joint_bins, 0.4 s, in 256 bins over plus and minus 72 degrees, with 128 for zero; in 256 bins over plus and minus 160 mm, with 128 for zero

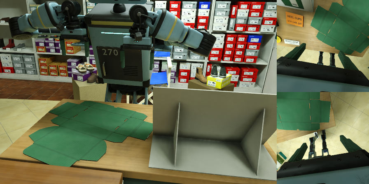R joints 114 41 -67 130 109 -107 93, 331 -157 258, 0 0 -100, 0 -100 0, 110. L joints 108 38 -65 110 97 -112 73, 436 173 247, 0 0 -100, 0 -100 0, 110. Torso joints 456. Base. Camera 1331 352 494, -91 -17 -37, -19 98 2

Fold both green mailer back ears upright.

134 125 97 102 118 136 97 143 138 117 94 99 128 143 92 162 128 128 128 128
